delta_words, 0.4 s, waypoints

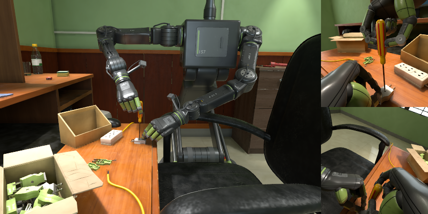R -76 217 749, 35 94 6, 19 -1 -98, 5, tips 19 31 107, 20 57 108, 7 45 63, -10 43 56, -22 42 51. L -58 314 749, -67 73 12, 48 31 82, 0, tips 18 -38 120, 19 -49 124, 6 -45 63, -10 -43 56, -22 -42 51. Camera 342, 0 24 97, 100 -1 0

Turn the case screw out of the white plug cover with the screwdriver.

R right 3 down 5 away 3 ccw 22 close 5t498504497i500489494m500500500r500500500l500500500 L right 1 down 2 tipaway 0t498501500i500503499m500501501r500500500l500500500
